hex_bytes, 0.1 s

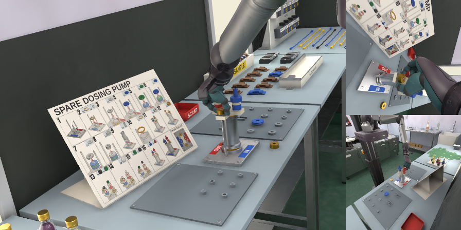R 86 406 1175, 36 87 34, -70 1 71, 17, tips 18 23 124, 16 67 125, 7 43 66, -10 41 59, -22 40 53. Base. Camera 1369, -4 32 95, 99 13 0

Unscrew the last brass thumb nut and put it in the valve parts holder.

7F980A80292F80AA0DE078008008007FE81E801800800800800800800800800800800800800
